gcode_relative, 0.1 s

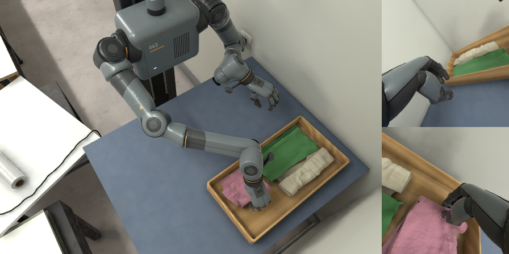R 716 4 848, -18 3 -98, 98 -11 -19, 0, tips 15 45 121, 25 59 125, 6 60 125, -13 53 121. L 450 244 944, 27 17 -95, -79 -53 -32, 29, tips 16 -24 124, 26 -70 125, 6 -70 125, -15 -70 121. Base. Camera 863 -362 1938, -43 26 -87, 54 84 -1

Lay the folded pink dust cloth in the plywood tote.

T1 G91 G1 X2.4 Y-0.1 Z-1.5 A0.0 B-0.2 C0.9 S0.0
T2 G91 G1 X0.0 Y0.0 Z0.0 A0.0 B0.0 C0.0 S28.8
